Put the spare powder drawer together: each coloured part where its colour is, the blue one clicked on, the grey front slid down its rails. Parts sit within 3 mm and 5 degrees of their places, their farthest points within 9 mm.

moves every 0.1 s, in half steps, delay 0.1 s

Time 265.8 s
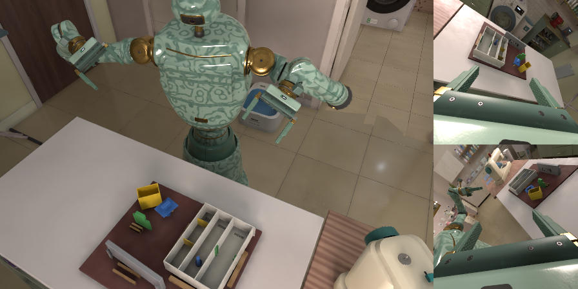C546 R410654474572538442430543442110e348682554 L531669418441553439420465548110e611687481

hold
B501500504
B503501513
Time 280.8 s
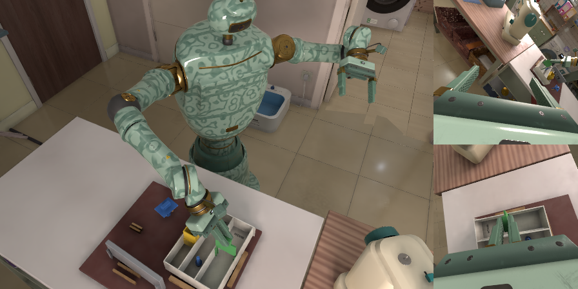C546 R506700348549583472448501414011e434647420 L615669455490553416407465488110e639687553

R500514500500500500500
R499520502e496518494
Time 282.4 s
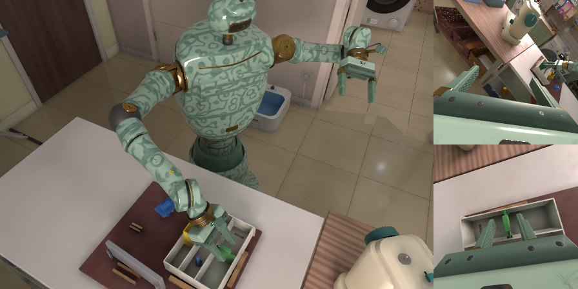C546 R506715347548583471448500415055e434654418 L615670455490553416407465488110e639687553

R499492502
R499466504
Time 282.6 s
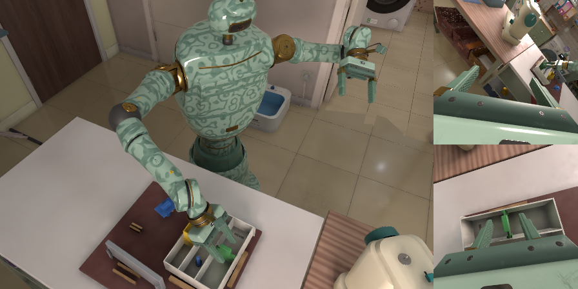C546 R506714347548583471448500415055e434654418 L615669455490553416407465488110e639686553

R491438507500502500500
R468432528500506500500
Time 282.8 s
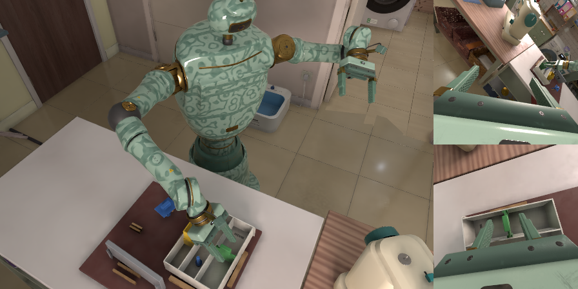C546 R506711348548583471448500415055e434652418 L615670455490553416407465488110e639687553

R442442551500508500500
R425464563500508500500e406478550
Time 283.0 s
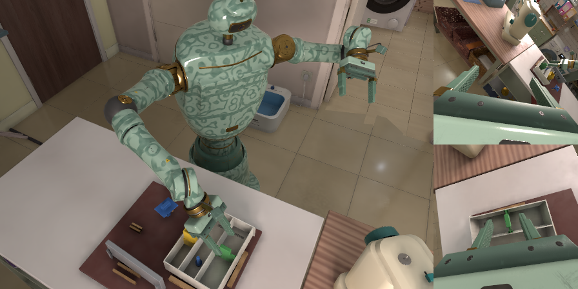C546 R501702352547583469445500416055e425645424 L615670455490553416407465488110e639687553

R416486569502508501500
R415502571502510501500
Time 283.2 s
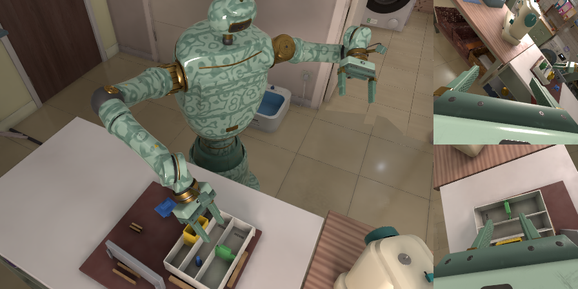C546 R492699359546582467443499418055e414644429 L615669455490553416407465489110e639687553

R417510573502510501500
R417514573502508501500
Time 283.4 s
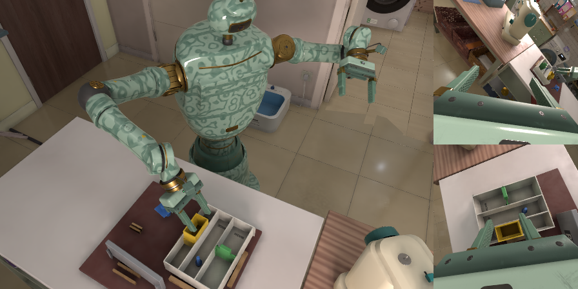C546 R485699364545582466440499420055e409645433 L615669455490553416407465488110e639687553

R415518571502508501500e413566565
R415522571504508501500e416600569
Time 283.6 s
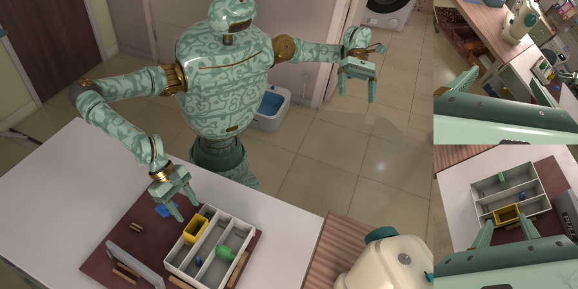C546 R476701372544582464438499422055e399649440 L615669455490553416407465489110e639687553

R421528568504508501500
R441536555502508501500
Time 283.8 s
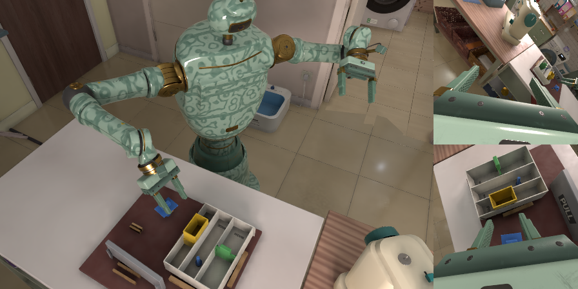C546 R467703379543583463435500424055e389660448 L615669455490553416407465489110e639687553

R460538538502508501500
R477526521
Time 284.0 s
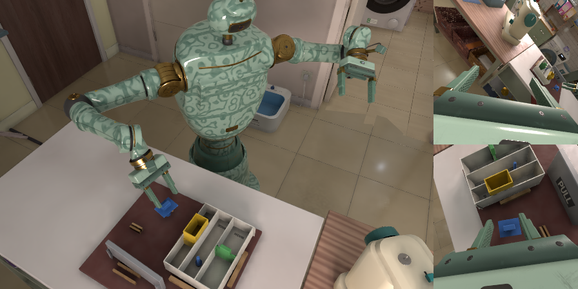C546 R460706385542582462433500426055e384675454 L615669455490553416407465489110e639687553

R491510507501502503500
hold
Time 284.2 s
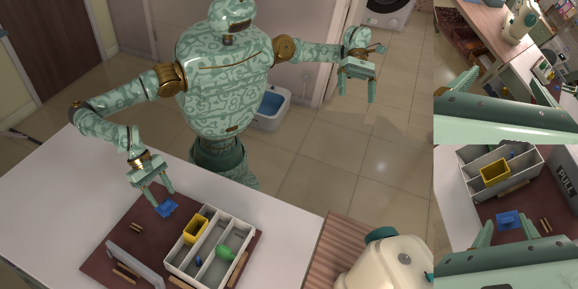C546 R457710388541583462432500427055e384683457 L615669455490553416407465488110e639687553

hold
R503518497
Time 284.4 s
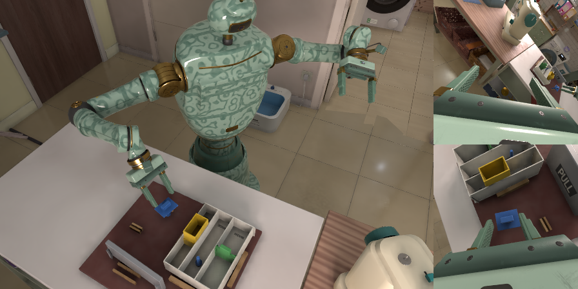C546 R457710388540583462431500427055e384682457 L615669455490553416407465488110e639687553

R507534492502498501500
R510534491
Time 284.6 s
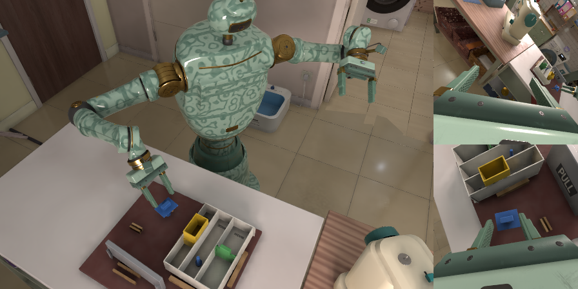C546 R458711388540583462431500427055e384682456 L615669455490553416407465488110e639687553

R507524494
R503512497
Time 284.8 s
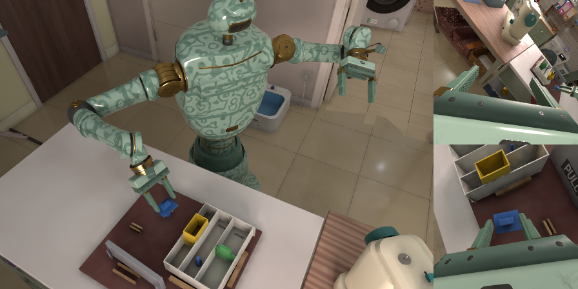C546 R459715386540584463432500427055e384680455 L615669455490553416407465488110e639687553

hold
hold
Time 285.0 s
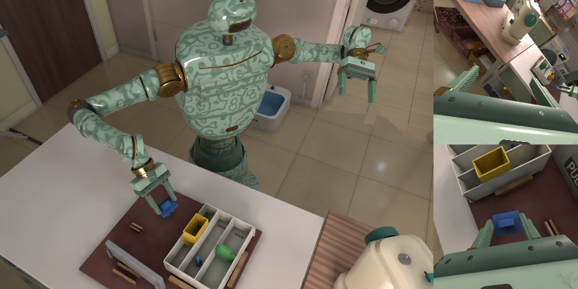C546 R459717386540584463432500427055e384679455 L615669455490553416407465488110e639687553

R499498502500500500460
R499500502500500500460
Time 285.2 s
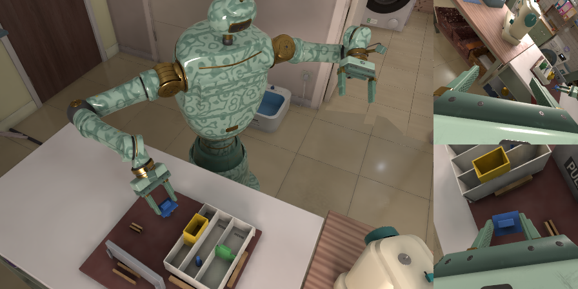C546 R459717386540584463432500427055e384679455 L615669455490553416407465488110e639687553

R500500500500500500460
R500500500
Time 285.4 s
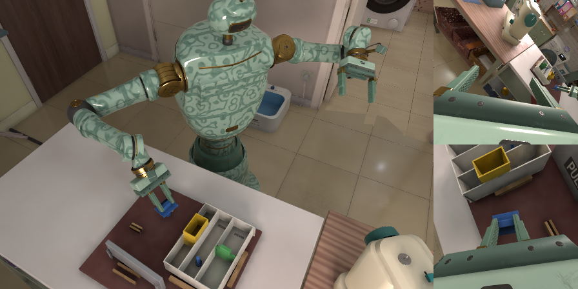C546 R459717386540584463432500427031e384679455 L615669455490553416407465488110e639687553

R500494500
R500468500
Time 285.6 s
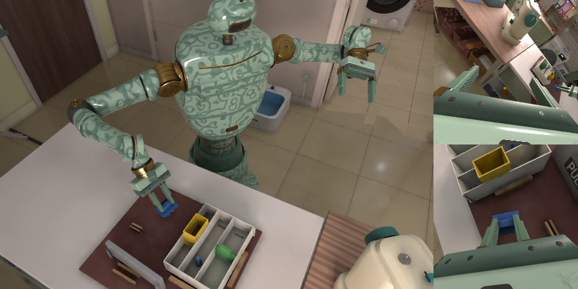C546 R459717386540584463432500427031e384679455 L615669455490553416407465488110e639687553

R501438498
R509418488500496500500
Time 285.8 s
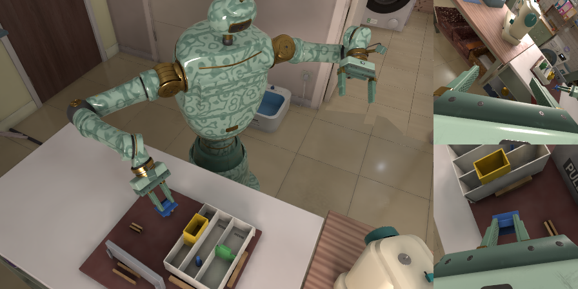C546 R459714386540584463432500427031e384678455 L615670455490553416407465488110e639687553

R518412475500492500500
R532426450500492500500e535382464
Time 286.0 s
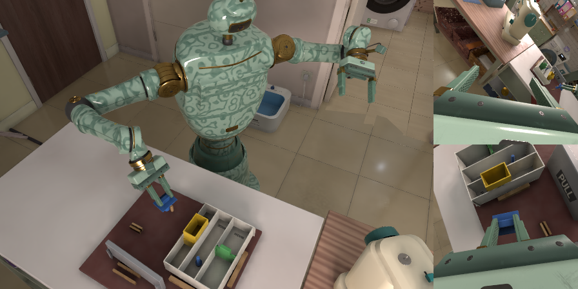C546 R461703384541584464434500425031e386666451 L615669455490553416407465488110e639687553

R543448431500490500500
R552472419498490499500
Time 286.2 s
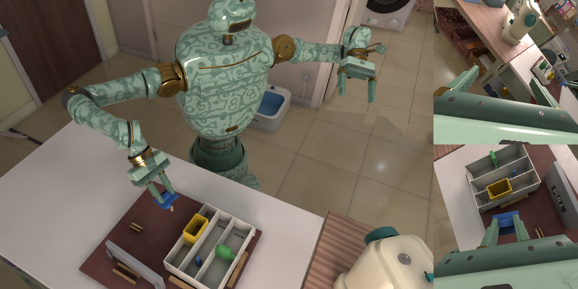C546 R463697380542584465435500424031e389659449 L615669455490553416407465488110e639687553

R555486412498492499500
R555500412498492499500
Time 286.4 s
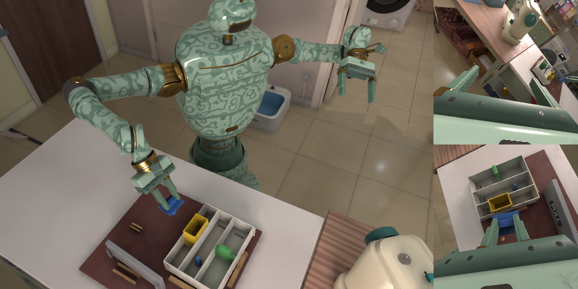C546 R469694371543584467438501421031e397648443 L615669455490553416407465488110e639686553

R555510412498490499500
R552524415498490499500
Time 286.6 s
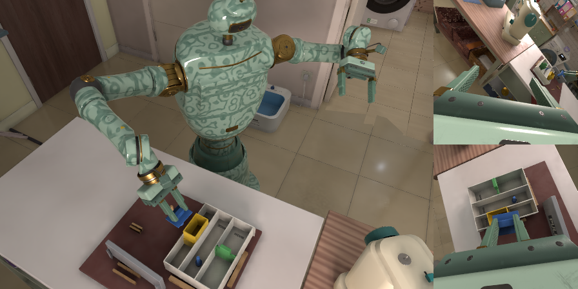C546 R477694359544584469442501419031e411643432 L615669455490553416407465488110e639686553

R546534423498492499500
R531542447498494499500
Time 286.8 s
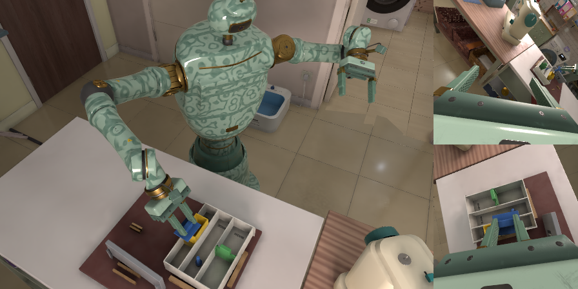C546 R482696352545584471445501417031e417643428 L615669455491553416407465488110e639686553

R515544472498494499500
R502530490
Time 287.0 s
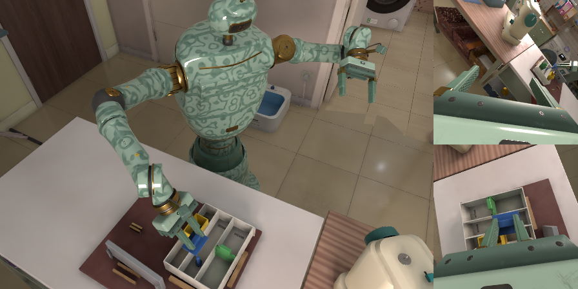C546 R486701345546584472447501415031e425648423 L615670455490553416407465488110e639686553

hold
hold
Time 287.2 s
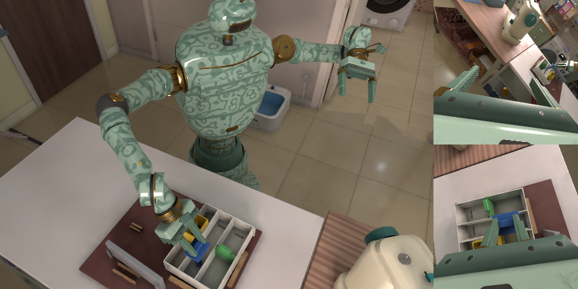C546 R487704344547584472448501414031e425648422 L615669455490553416407465488110e639686553

hold
hold
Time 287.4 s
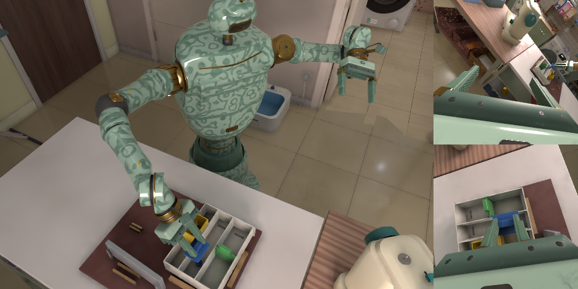C546 R486704345547584472448500415031e425648422 L615669455490553416407465488110e639686553

hold
hold
R497498501
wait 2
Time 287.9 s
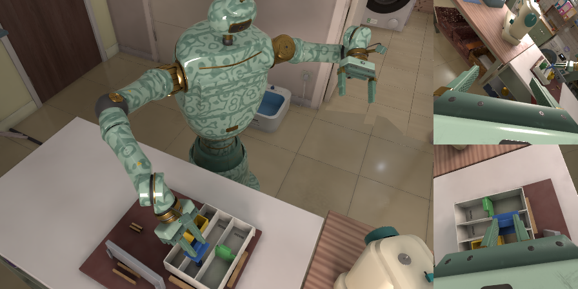C546 R486704345547584472448500415031e425649422 L615669455490553416407465488110e639687553

hold
R502502501498500499500
R502508501
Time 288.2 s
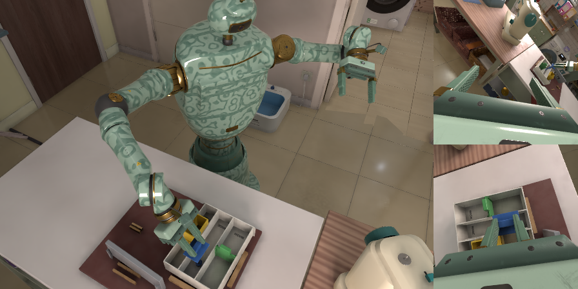C546 R486704344547584472448500415031e425649422 L615669455490553416407465488110e639687553

R502514501
R500518500
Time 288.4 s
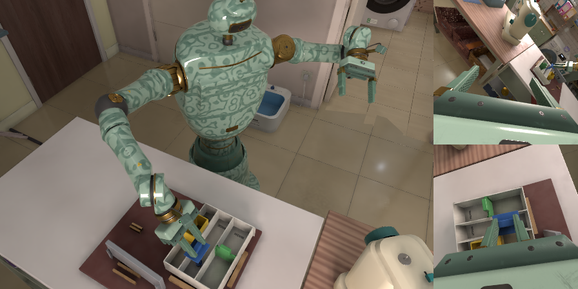C546 R486706344547583471448500415031e425649422 L615669455490553416407465488110e639687553

R499524502
R499528502
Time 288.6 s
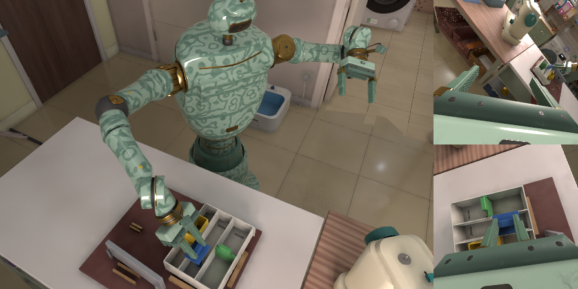C546 R486708345547584471448500415031e424650422 L615669455490553416407465488110e639687553

R499528502
R499528502e493518495
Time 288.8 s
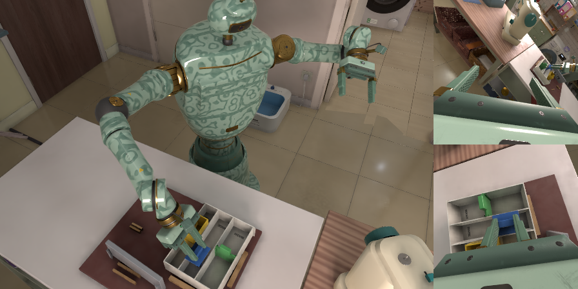C546 R486711345547583471448500415031e424651422 L615669455490553416407465488110e639687553

R499526502
R499526502
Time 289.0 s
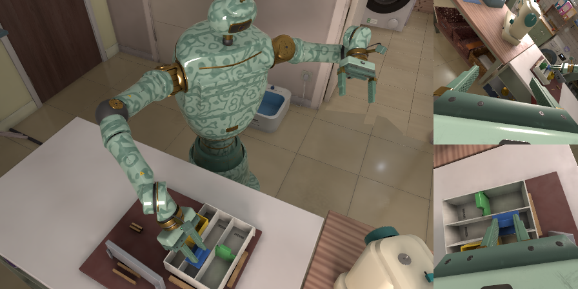C546 R486713345547583471448500415031e424653421 L615669455490553416407465488110e639687553

R499534502
R499540502
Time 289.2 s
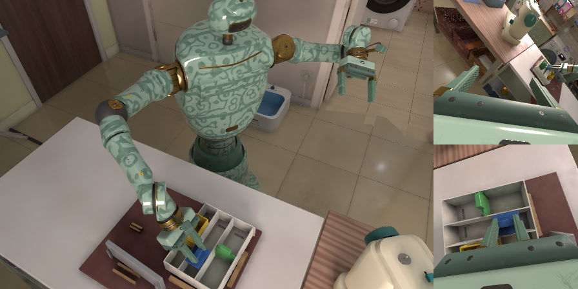C546 R486714344548582470448499415031e424654421 L615669456490553416407465488110e639686553

R499542502
R499544502
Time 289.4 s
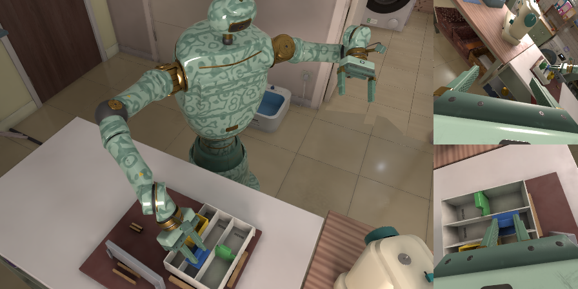C546 R486714344549582469448499415031e423654421 L615669456490553416407465488110e639687553

hold
R499542502
R499530502
